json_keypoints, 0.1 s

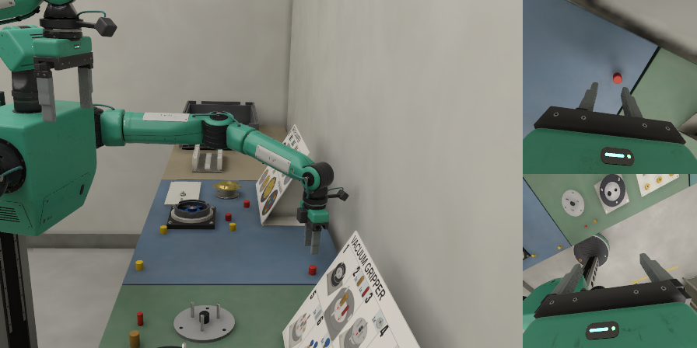R 393 -370 548, 0 0 -100, 0 -100 0, 110. L 786 170 80, -2 0 -100, 45 -89 0, 44. Base. Camera 914 -1219 743, -19 93 -31, 98 21 3
{"right": {"points": [393.7, -370.4, 668.0, 393.4, -305.2, 548.2, 393.4, -435.2, 547.9]}, "left": {"points": [788.4, 170.7, 200.5, 800.8, 141.7, 80.3, 771.9, 199.0, 80.7]}, "base": [0.0, 0.0, 0.000]}

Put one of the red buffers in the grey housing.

{"right": {"points": [393.3, -370.4, 668.1, 393.1, -305.2, 548.2, 393.1, -435.2, 548.0]}, "left": {"points": [807.1, 160.3, 186.4, 819.7, 131.1, 66.3, 792.7, 189.4, 66.4]}}
